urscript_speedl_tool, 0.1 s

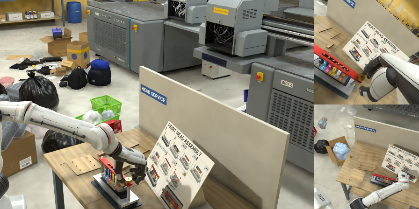R -90 904 1325, 1 100 1, 81 -1 58, 39, tips 21 37 176, 34 98 178, 9 96 178, -14 57 94, -30 56 84. Base. Camera 1055, 1 39 92, 100 -3 0

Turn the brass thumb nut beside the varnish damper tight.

speedl(in_tool([0.084, 0.018, 0.006, 0.00, 0.00, 0.00]), a=5)
rq_move(187)
set_thumb([0.000, 0.000, 0.000])
set_index([0.000, 0.000, 0.000])
set_middle([0.000, 0.000, 0.000])
set_ring([0.000, 0.000, 0.000])
set_little([0.000, 0.000, 0.000])
set_base([0.000, -0.002, -0.01])
